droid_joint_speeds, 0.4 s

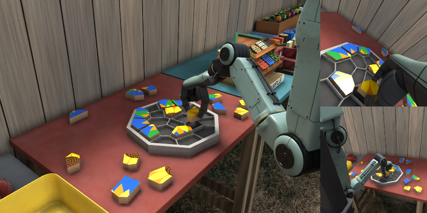R joints 33 -10 129 15 -85 -22, 444 -150 91, 1 -1 -100, 99 -14 1, 23, tips 20 26 148, 20 84 150, 8 53 76, -13 51 67. Torso joints 727. Base. Camera -37 667 606, 54 -70 -47, -79 -61 0

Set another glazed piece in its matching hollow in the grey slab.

[-0.01, -0.02, 0.03, 0.00, 0.00, -0.02, 0.93, 0.000, 0.000, 0.000, 0.000, 0.000, 0.000, 0.000, 0.000, 0.000, 0.000, 0.000, 0.000, 0.000, 0.000, 0.000, 0.000]
